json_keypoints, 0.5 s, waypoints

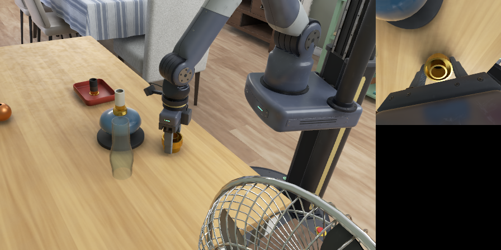R 474 174 780, -1 0 -100, -49 -87 0, 58. Base. Camera 647 926 1346, -23 -81 -55, -97 22 8
{"arm": {"points": [474.6, 174.4, 900.2, 493.0, 208.4, 780.0, 454.6, 140.1, 780.4]}, "base": [0.0, 0.0, 0.000]}

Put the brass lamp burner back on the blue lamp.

{"arm": {"points": [520.4, 152.9, 1048.8, 537.6, 183.6, 928.8, 503.2, 122.3, 928.8]}}
